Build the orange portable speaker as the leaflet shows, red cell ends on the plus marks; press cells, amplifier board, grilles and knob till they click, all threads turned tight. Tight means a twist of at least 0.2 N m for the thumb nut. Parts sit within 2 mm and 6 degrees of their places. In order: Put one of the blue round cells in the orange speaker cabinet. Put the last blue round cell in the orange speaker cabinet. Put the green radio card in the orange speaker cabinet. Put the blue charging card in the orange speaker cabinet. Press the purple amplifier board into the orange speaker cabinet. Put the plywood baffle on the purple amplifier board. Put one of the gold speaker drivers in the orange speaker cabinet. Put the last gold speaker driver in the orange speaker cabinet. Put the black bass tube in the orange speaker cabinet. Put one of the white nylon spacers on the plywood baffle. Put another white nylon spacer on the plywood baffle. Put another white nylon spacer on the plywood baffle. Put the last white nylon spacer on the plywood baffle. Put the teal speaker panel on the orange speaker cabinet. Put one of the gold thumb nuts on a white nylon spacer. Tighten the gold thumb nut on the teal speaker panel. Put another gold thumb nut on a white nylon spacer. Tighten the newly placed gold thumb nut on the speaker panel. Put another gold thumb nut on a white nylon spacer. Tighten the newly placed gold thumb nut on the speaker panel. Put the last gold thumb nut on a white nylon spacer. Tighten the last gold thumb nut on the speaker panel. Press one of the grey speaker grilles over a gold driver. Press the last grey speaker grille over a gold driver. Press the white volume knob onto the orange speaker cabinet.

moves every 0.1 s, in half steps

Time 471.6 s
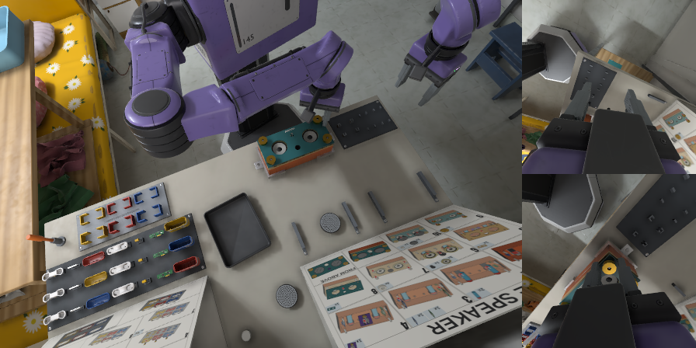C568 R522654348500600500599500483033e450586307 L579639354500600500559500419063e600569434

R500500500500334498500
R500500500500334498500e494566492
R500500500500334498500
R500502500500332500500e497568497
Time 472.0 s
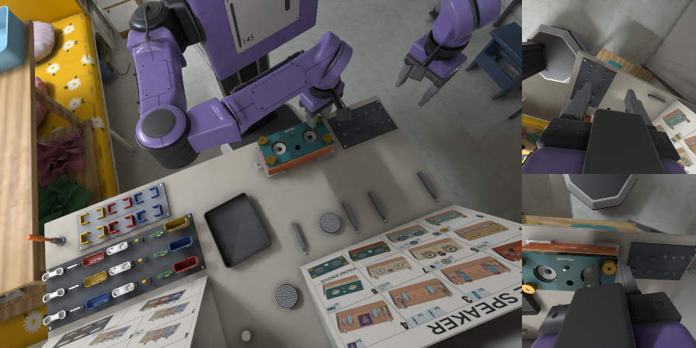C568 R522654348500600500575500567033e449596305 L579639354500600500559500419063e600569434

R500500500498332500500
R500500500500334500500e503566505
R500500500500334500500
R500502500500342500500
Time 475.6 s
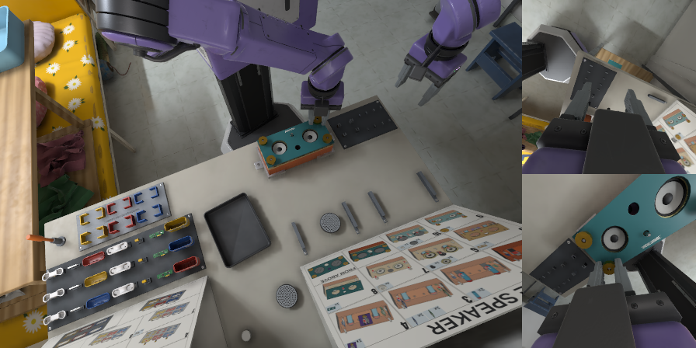C568 R522654348500600500401500510022e457551327 L579639354500600500559500419063e600569434

R500500500500450500511e492524473
R500500500500400500500
R500500500500360500500e483560441
R498500498500344500500
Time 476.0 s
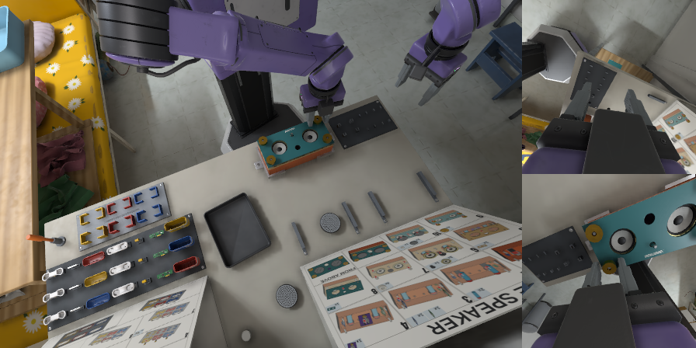C568 R522654348500600500404500471033e455556322 L579639354500600500559500419063e600569434

R498500498500338500500e484570445
R500500498500336500500e484572451
R500500500500334500500
R500500498500334500500e488570462
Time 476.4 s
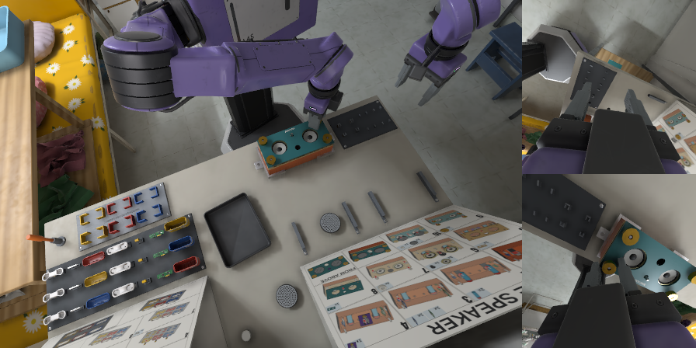C568 R522654348500600500461500408033e453567314 L579639354500600500559500419063e600569434

R500500498498334500500
R500500500500334500500e492566472
R500500500500334500500e492568473
R500500500500334500500
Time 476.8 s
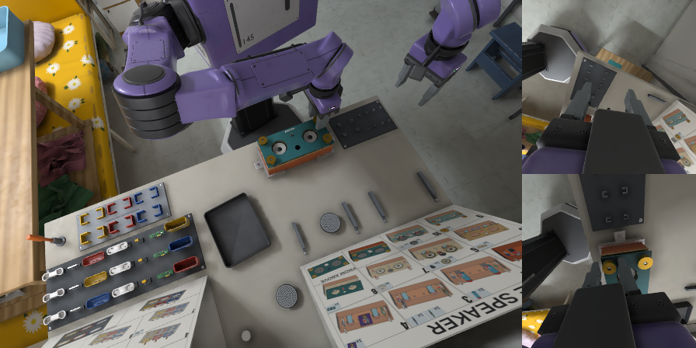C568 R522654348500600500548500412033e451577309 L579639354500600500559500419063e600569434

R500500500500334500500e492566480
R500500500500334500500
R500500500500334500500e495566487
R500500500500332498500
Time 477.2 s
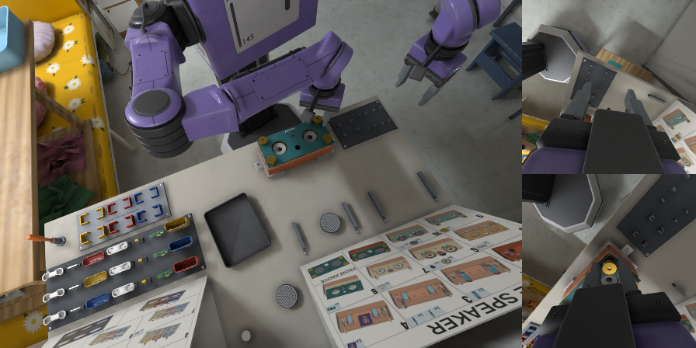C568 R522654347500600500599500483033e450587306 L579639354500600500559500419063e600569434

R500500500500332498500e492568490
R500500500500334498500
R500502500500334500500e498566498
R500502500498334500500
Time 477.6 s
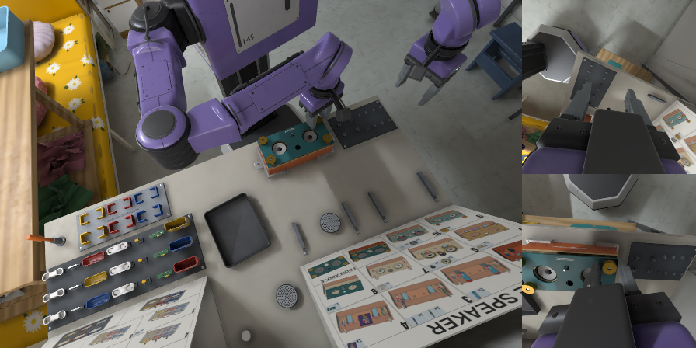C568 R522654347500600500574500567033e449596305 L579639354500600500559500419063e600569434

R500502500498334500500e502564502
R500500500500334500500
R500500500500334500500e503564507
R500500500500342500500
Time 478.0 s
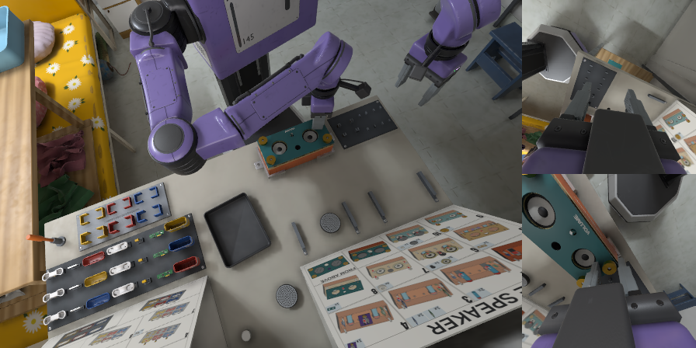C568 R522654348500600500494500600033e450606306 L579639354500600500559500419063e600569434

R500500500500382500500
R500500500500440500467
R500500500500520500500e497494497
R500500500500588500500
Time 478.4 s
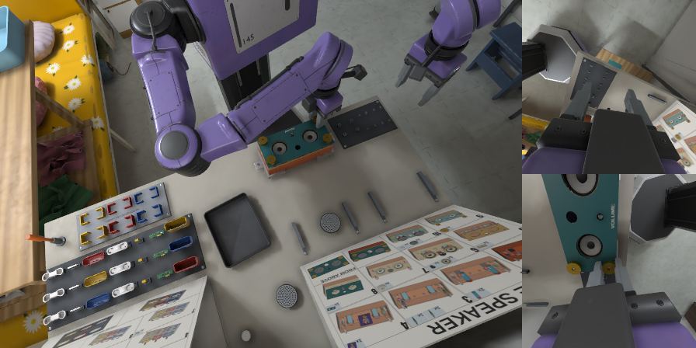C568 R522654348500600500452500588023e450610306 L579639354500600500559500419063e600569434

R500500500500634500500e495456493
R500500500500656500500
R500500500500664500500e497444495
R500502500500666500500
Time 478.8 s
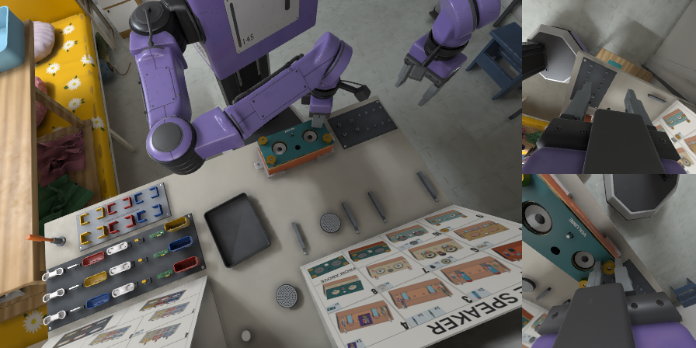C568 R522654348500600500525500597023e450602305 L579639354500600500559500419063e600569434

R500502500500666500500e500442500
R500502500500666500500
R500502500500666500500e503442505
R500502500500666500500
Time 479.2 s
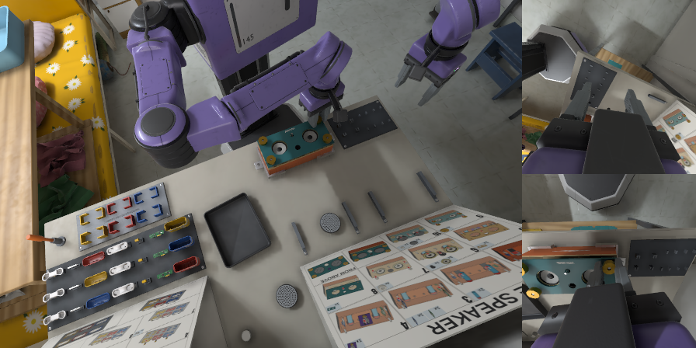C568 R522654347501600500591500541023e450593306 L579639354500600500559500419063e600569434

R500502500500666500500e504442509
R500500500500668500500
R500500500500668500500e505442513
R500502500500668500500
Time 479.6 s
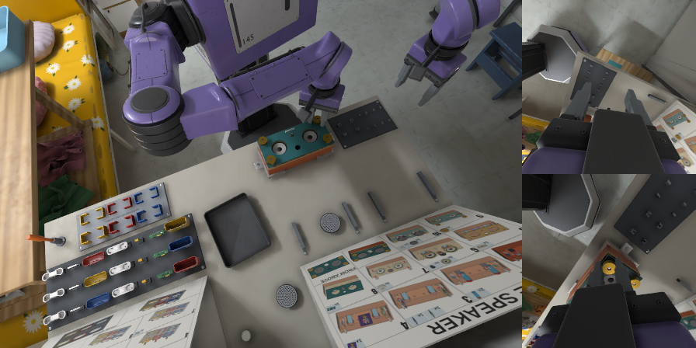C568 R522654347500600500589499454023e450583307 L579639354500600500559500419063e600569434

R500502500500666500500e510440521
R500502500500666500500
R500500500500666500500e508436527
R500500500500666500500e510438529
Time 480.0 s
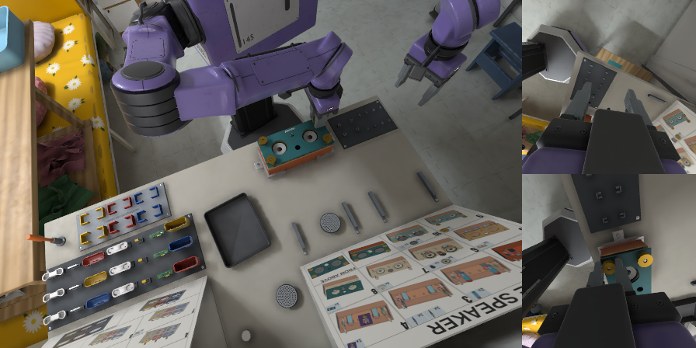C568 R522654348500600500519499402023e452573311 L579639354500600500559500419063e600569434

R500500500500668500500
R500500500500668500500e512436538
R500500500502668500500
R500500500500666500500e514436546
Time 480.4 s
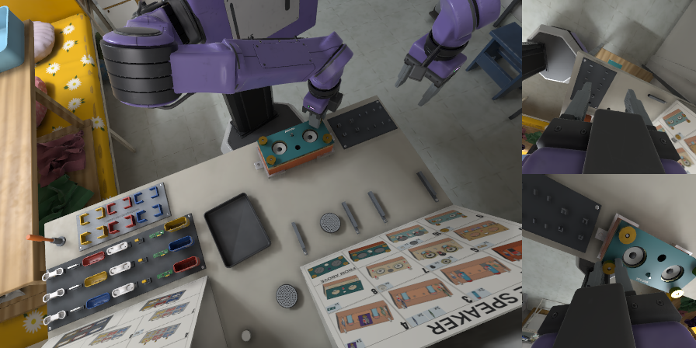C568 R522654348500600500435500424023e453563316 L579639354500600500559500419063e600569434

R500502500500666500500
R500500500500658500500e518438555
R500500500500618500500
hold
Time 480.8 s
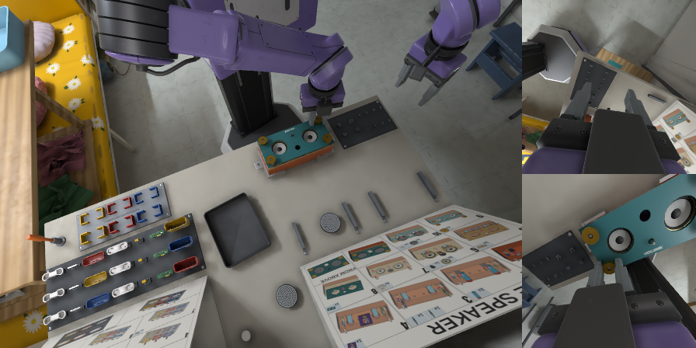C568 R522654348500600500400500497023e456553324 L579639354500600500559500419063e600569434

hold
hold
hold
hold
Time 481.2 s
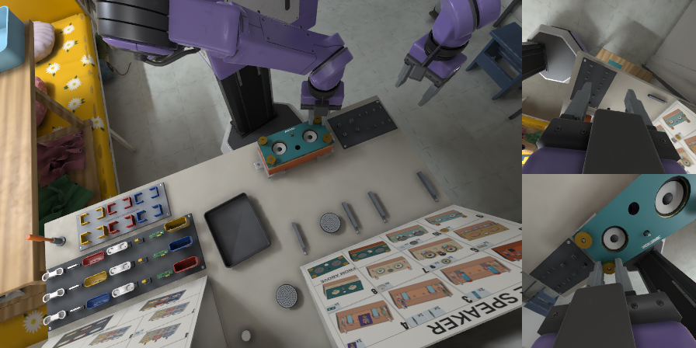C568 R522654348500600500401500510023e456552326 L579639354500600500559500419063e600569434

R500500500500454500510
R500500500500406500500e488540462
R498500500500366500500
R498500498500350500500e484566445
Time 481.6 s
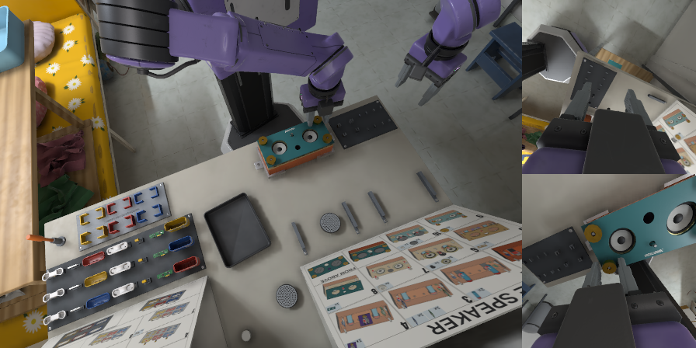C568 R522654348500600501404500473033e455556322 L579639354500600500559500419063e600569434

R498500498500344500500
R500500498500342500500e486570452
R500500498500342500500
R502502498500342500500e490568463
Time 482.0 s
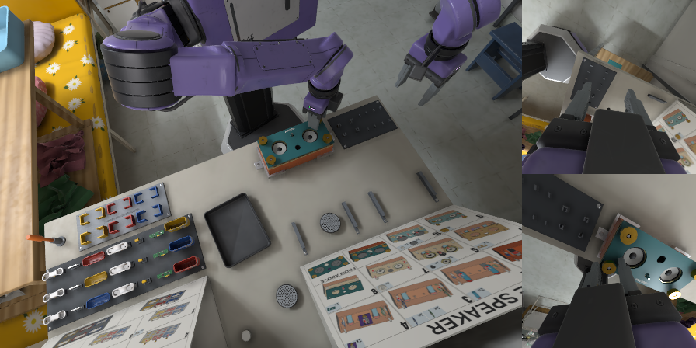C568 R522654347499600500456500410033e453566314 L579639354500600500559500419063e600569434

R500502500498342500500
R500500500500342500500e492564472
R500500500500342500500
R500500500500342500500e489566475
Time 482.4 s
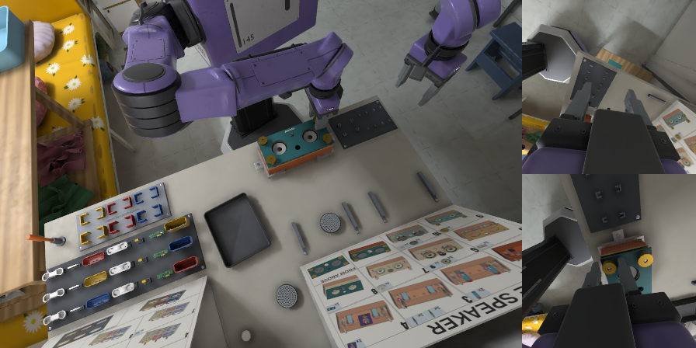C568 R522654347499600500539500408033e451576310 L579639354500600500559500419063e600569434

R500500500500342498500
R500500500500342498500e495564485
R500500500500342500500
R500502500498340500500e498564489
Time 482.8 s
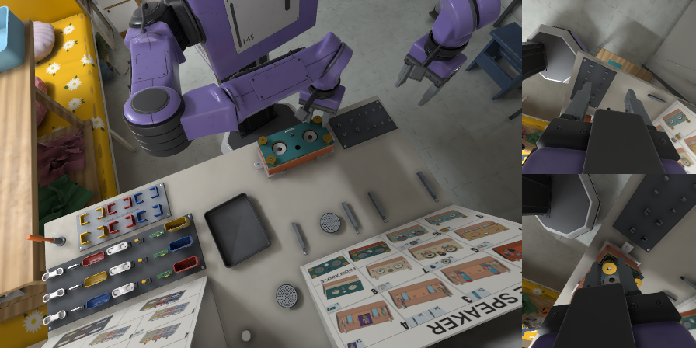C568 R522654347500600500595500469033e450585307 L579639354500600500559500419063e600569434

R500502500498340500500
R500502500500342500500e497562493
R500500500500342500500
R500500500500342500500e497562497 Le500502498
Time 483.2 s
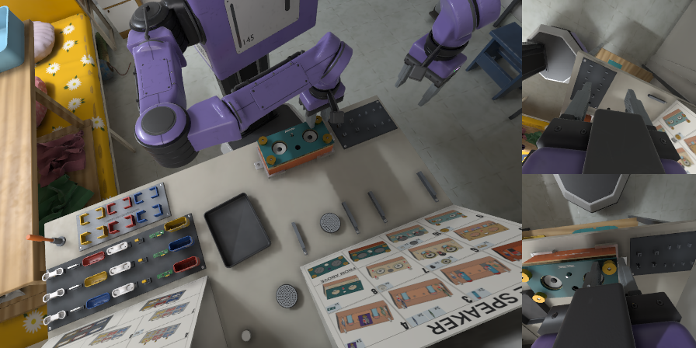C568 R522654348500600500586500552033e450595306 L579639354500600500559500419063e600569434

R500500500500342500500
R500500500500348500500e496558499
R500500500500388500500
R500500500500442500467
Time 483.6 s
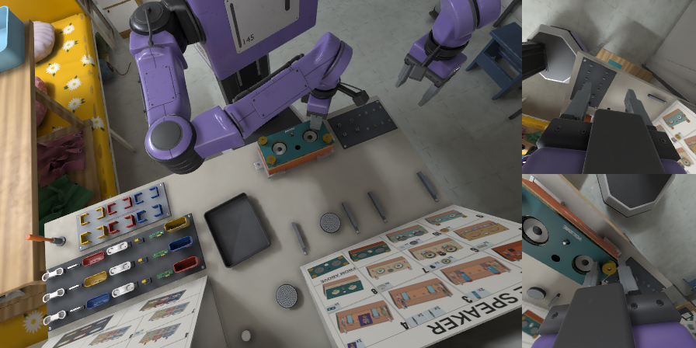C568 R522654347500600500522500597033e450603305 L579639354500600500559500419063e600569434

R500500500500522500500e500496500
R500500500500590500500
R500500500500636500500e498452500
R500500500500656500500
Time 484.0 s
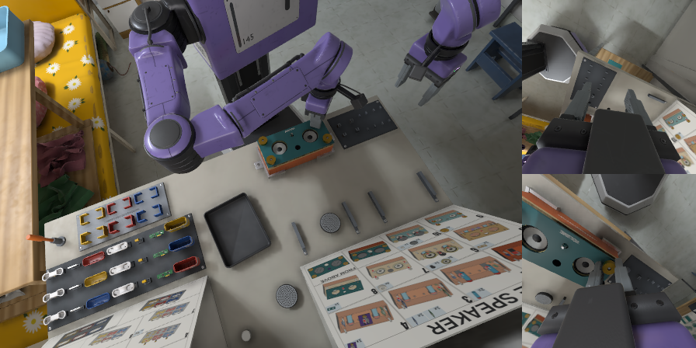C568 R522654348500600500548500588023e450600305 L579639354500600500559500419063e600569434

R500500500500662500500e502442502
R500500500500666500500
R500500500500666500500e503440507
R500500500500666500500e504440509
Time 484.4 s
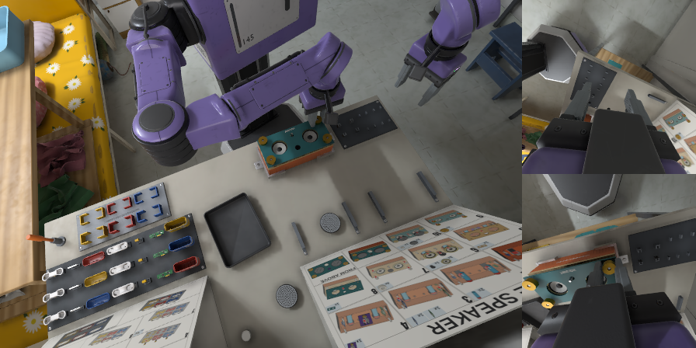C568 R522654347500600500598500519023e450591306 L579639354500600500559500419063e600569434

R500500500500666500500e504442511
R500500500500668500500
R500500500500668502500e507438516
R500500500500664502500
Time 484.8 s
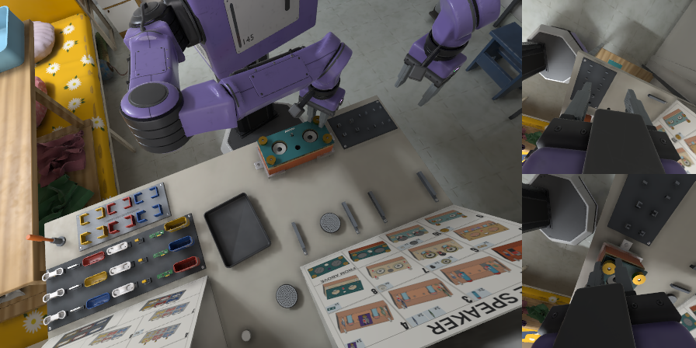C568 R522654347500600500576500435023e450581308 L579639354500600500559500419063e600569434

R500500500500642502500e508448518
R500500500500618500500
R500500500500598500500
R500500500500588500500e505470513
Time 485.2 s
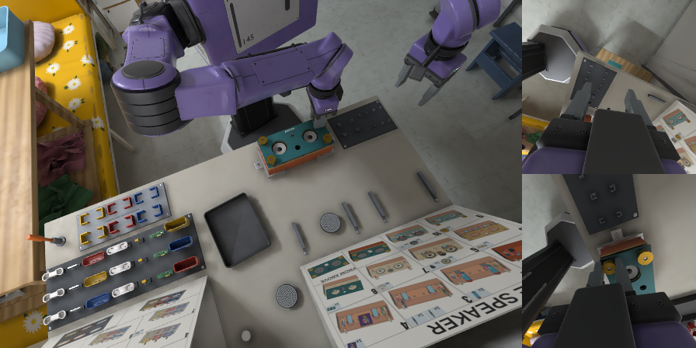C568 R522654348500600500515500401023e452573311 L579639354500600500559500419063e600569434

R500500500500584500500
R500500500500582500500
R500500500500582500500e504468517
R500500500500582500500
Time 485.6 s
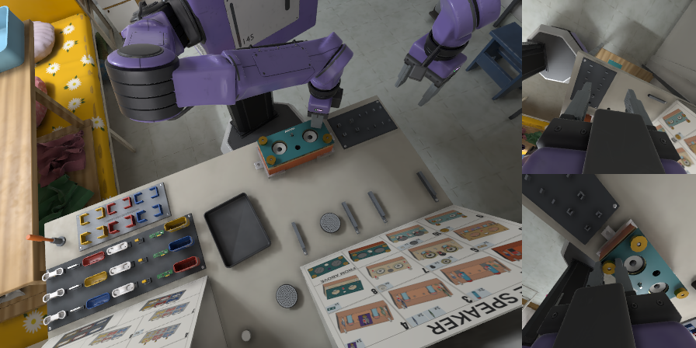C568 R522654348500600500471500404023e453568313 L579639354500600500559500419063e600569434

R500500500500582500500
R500500500500582500500e506468520
R500500500500582500500
R500500500500584500500
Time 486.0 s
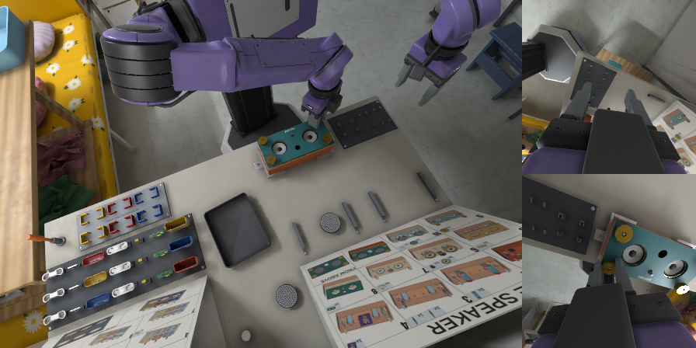C568 R522654348500600500432500426023e453563316 L579639354500600500559500419063e600569434

R500500500500584500500e507468522
R500500500500582500500
R500500500500500500500
hold
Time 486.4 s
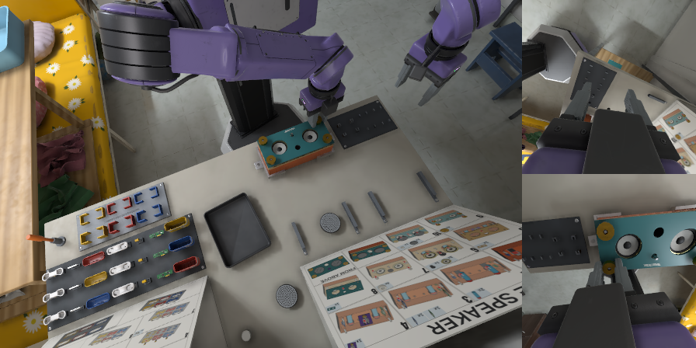C568 R522654348500600500411500455023e455559320 L579639354500600500559500419063e600569434

hold
hold
hold
R500500500500500500500
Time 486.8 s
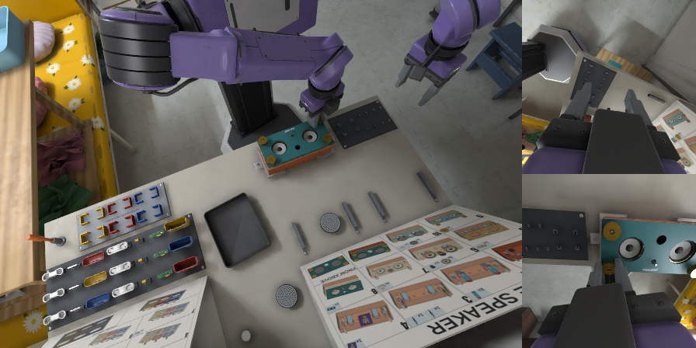C568 R522654348500600500418500443022e454560319 L579639354500600500559500419063e600569434

R500500500500512500500
R500500500500526500500e501492506
R500500500500538500500
R500500500500540500500
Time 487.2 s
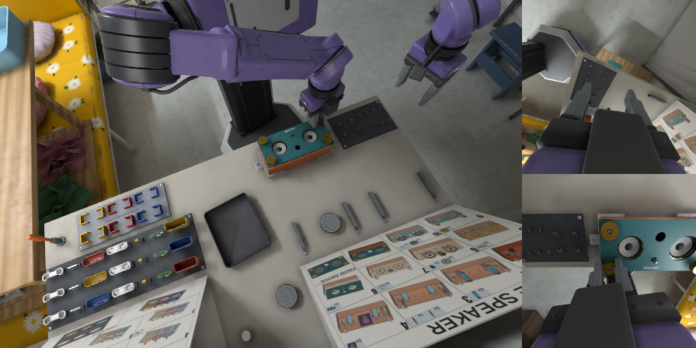C568 R522654348500600500413500450022e454559319 L579639354500600500559500419063e600569434

R500500500500532500500
hold
hold
hold
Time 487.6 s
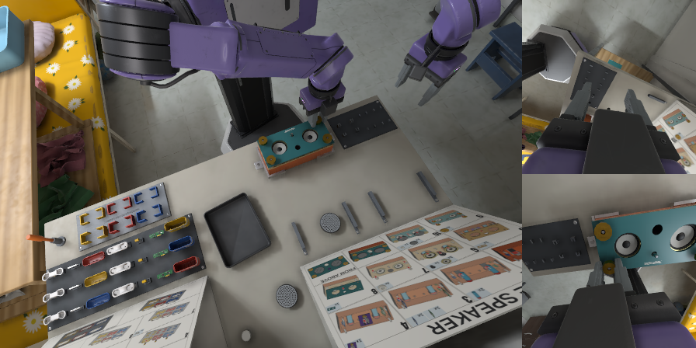C568 R522654348500600500408500461022e455557321 L579639354500600500559500419063e600569434

hold
R500500500500504500510
hold
hold
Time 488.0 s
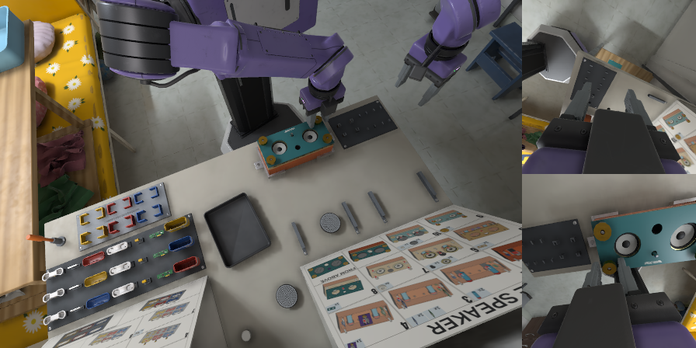C568 R522654348500600500407500462032e455557321 L579639354500600500559500419063e600569434

hold
R500496500
R498478500
R499454496e477486503
R501434478e465484500
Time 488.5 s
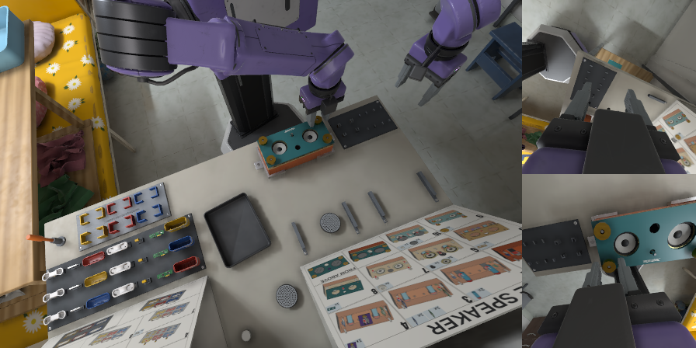C568 R522652347500600500407500463032e454556321 L579639354500600500559500419063e600569434

R504428456e458488495
R505446423e460502485
R507474397500500500500e468518476
R508502375500502500500e477534468
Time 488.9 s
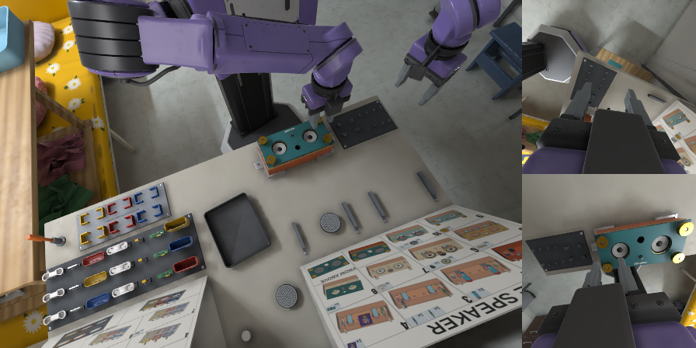C568 R523643338500600500407500463032e448556319 L579639354500600500559500419063e600569434

R509516361500502500531e483542465
R511522355e489546467
R510524350e497548470
R510526350e502552472
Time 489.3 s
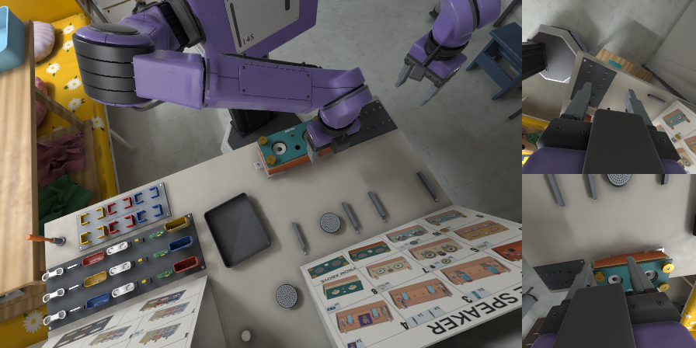C568 R525645316500600501407500463063e446563314 L579639354500600500559500419063e600569434

R510526350e510552476
R509526352498502500500e517552479
R509530361e524552483
R507544379e528556484
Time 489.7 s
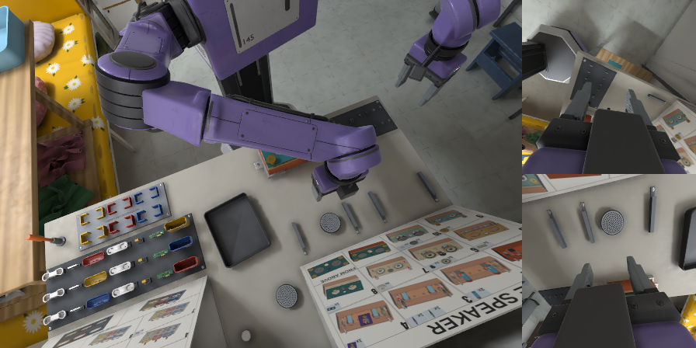C568 R526649293500600501407500464063e448571311 L579639354500600500559500419063e600569434

R508558403e530558486
R505564435e523552489
R504558464
R503540486
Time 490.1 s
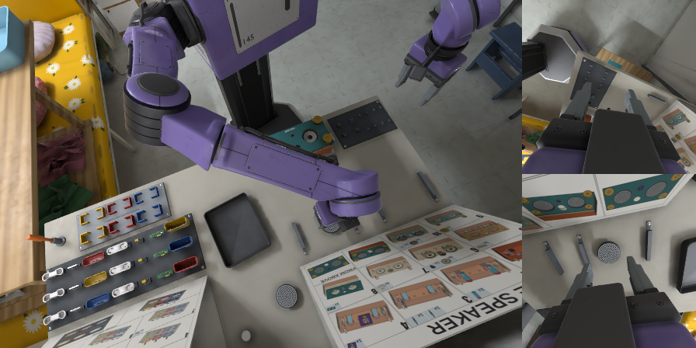C568 R527658280500600501407500464063e452579309 L579639354500600500559500419063e600569434

hold
hold
R500502500
hold
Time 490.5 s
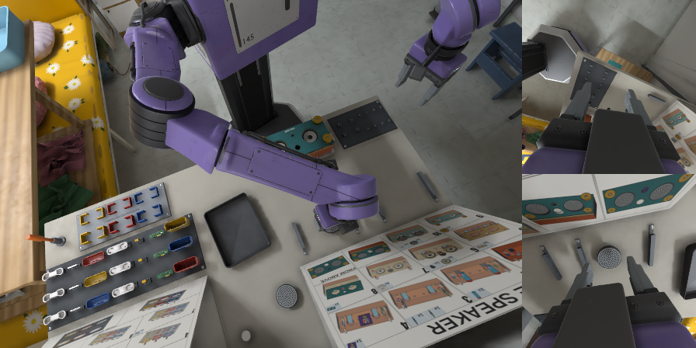C568 R527661280500600500407500464063e452580308 L579639354500600500559500419063e600569434

hold
hold
R500518500
R500536500
R500550500
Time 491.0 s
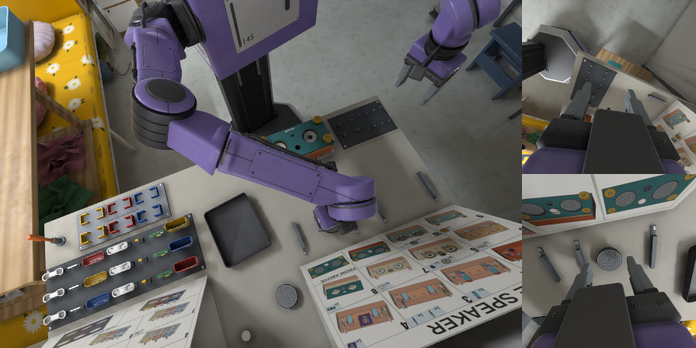C568 R527664280500600500407500464063e453581308 L579639354500600500559500419063e600569434

R500548500
R500534500
hold
R500508500498502500500
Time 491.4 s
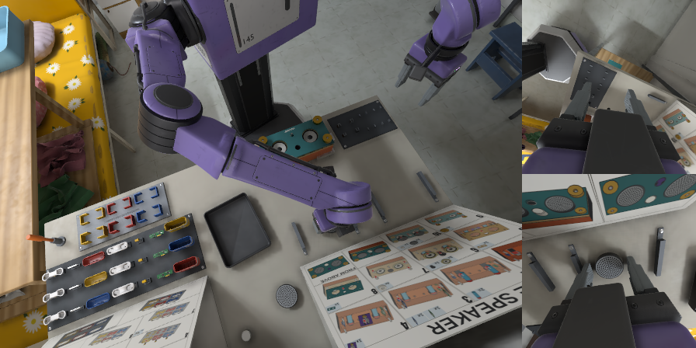C568 R527669280500600500407500464063e454584308 L579639354500600500559500419063e600569434

hold
hold
R500500502500500500460
R500498502500500500460
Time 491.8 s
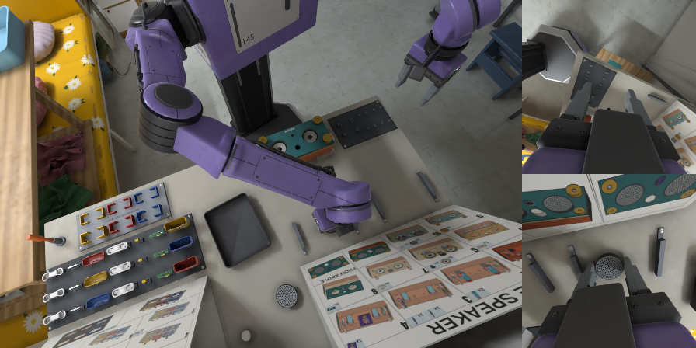C568 R527670280500600500406500465050e454584308 L579639354500600500559500419063e600569434

R500498502500500500490
R500500500500500500490
R500500500500500500490
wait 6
R498480500
R497460503e488484499
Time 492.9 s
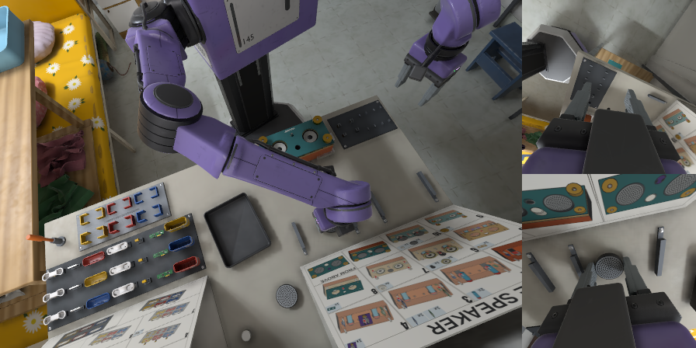C568 R527669280500600500406500465050e454584308 L579639354500600500559500419063e600569434

R488432516e475464500
R478416534e458450503
R462418557
R449430579
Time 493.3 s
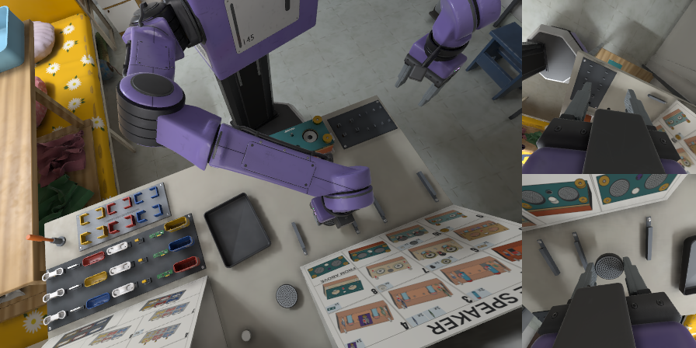C568 R525658284501600499406500465050e448577308 L579639354500600500559500419063e600569434

R437444596e424436511
R431452605e421442513
R429454611e420448517
R427456613e423452521
